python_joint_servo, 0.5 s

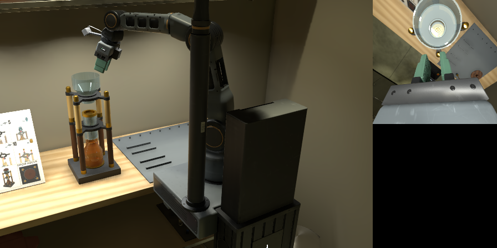R joints -31 6 86 6 66 -19, 459 260 459, 27 28 -92, 74 -67 1, 23. Torso joints 588. Base. Camera -929 735 880, 78 -47 -41, -51 -86 2
arm.servo_j([-0.537, 0.102, 1.510, 0.112, 1.147, -0.327])
arm.gripper.move(0.023)
torso.move(0.588)
base.move(0.000, 0.000, 0.000)

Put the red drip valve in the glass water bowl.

arm.servo_j([-0.292, -0.109, 2.016, 0.300, 0.909, -0.796])
arm.gripper.move(0.036)
